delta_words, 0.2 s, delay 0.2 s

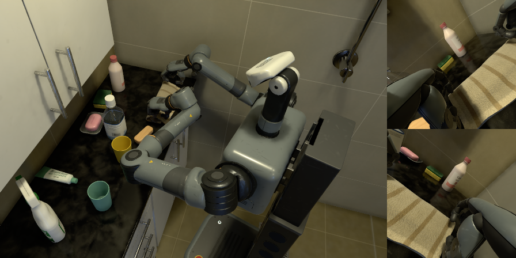R -57 999 1159, -15 99 2, -96 -15 23, 16, tips 17 23 108, 26 69 109, 6 43 75, -13 40 67. L -112 999 938, -14 99 8, 92 16 -36, 16, tips 18 -24 108, 26 -69 109, 6 -44 74, -13 -40 67. Base. Camera 1893, 4 76 65, 100 -5 0

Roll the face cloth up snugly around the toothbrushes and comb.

R right 5 down 29 tipaway 2 open 6t500496500i500504500m500500500r500500500 L right 5 down 29 near 2 open 6t500504500i501496500m500500500r500500500
